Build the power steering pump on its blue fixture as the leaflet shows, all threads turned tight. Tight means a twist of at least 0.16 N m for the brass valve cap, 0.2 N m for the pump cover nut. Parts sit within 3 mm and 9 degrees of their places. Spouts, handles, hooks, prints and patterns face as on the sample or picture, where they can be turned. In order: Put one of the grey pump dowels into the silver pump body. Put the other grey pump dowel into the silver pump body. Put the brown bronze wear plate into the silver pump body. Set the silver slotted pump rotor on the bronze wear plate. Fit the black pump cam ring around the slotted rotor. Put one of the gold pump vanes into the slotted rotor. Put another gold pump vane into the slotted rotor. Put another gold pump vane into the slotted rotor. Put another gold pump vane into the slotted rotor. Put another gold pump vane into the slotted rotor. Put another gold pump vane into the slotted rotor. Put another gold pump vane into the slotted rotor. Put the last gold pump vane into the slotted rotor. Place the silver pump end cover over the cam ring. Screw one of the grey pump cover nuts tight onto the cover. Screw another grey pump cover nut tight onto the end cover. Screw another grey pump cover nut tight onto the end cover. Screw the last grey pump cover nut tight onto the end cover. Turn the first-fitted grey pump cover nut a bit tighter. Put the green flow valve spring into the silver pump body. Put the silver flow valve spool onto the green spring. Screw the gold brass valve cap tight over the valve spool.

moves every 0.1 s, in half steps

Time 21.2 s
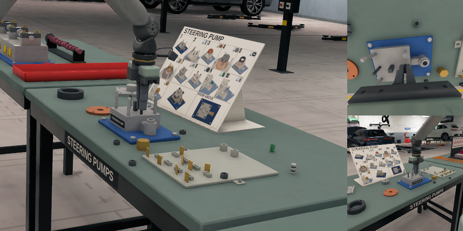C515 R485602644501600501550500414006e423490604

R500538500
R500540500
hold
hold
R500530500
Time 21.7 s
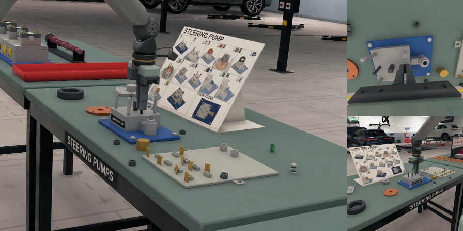C515 R485602644501600501550500414006e423491604

R500522500
R500512500
R500504500501500502516
R500502500
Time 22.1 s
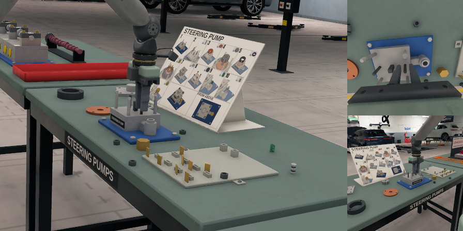C515 R485602644500600501550501414022e423491603

hold
hold
hold
hold
R500466500
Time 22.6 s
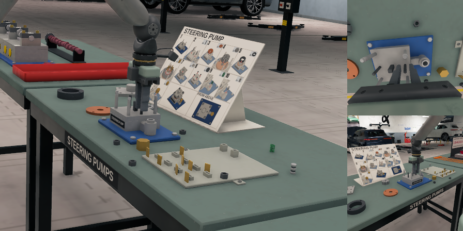C515 R485601644499600501550501414022e423491603

R499436503
R490430514497500499500
R479444532497498499500
R461472555500494500500
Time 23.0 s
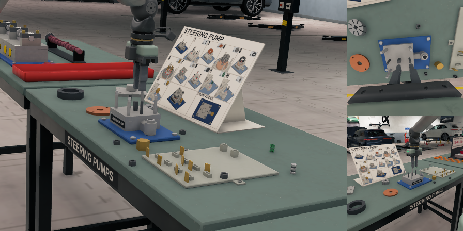C515 R481587649501600500552500414022e416486602

R448496572500490500540
R442514580500488500540
R441520583500488500540
R441522583500490500540
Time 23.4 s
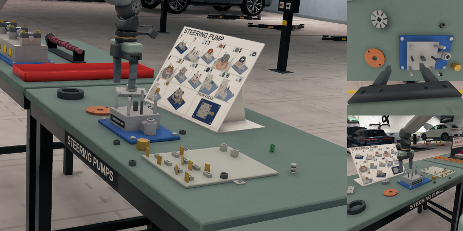C515 R468590667500600500559500419093e413487608

R443522582500490500531
R443522582500488500500
R442528580501488502500
R447540575501488502500
